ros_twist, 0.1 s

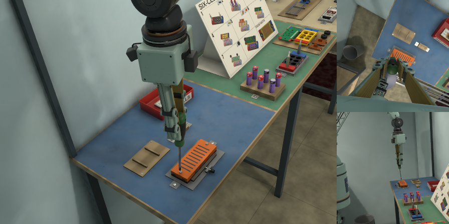R 604 113 201, -2 -1 -100, 33 -95 1, 30. Base. Camera 186 601 771, 52 -58 -63, -78 -61 -8

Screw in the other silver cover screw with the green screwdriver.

twist: {linear: {x: -0.001, y: -0.004, z: -0.002}, angular: {x: -0.01, y: 0.01, z: 1.55}}
gripper: {position: 0.000}
cmd_vel: {linear: {x: 0.000, y: 0.000}, angular: {z: 0.00}}
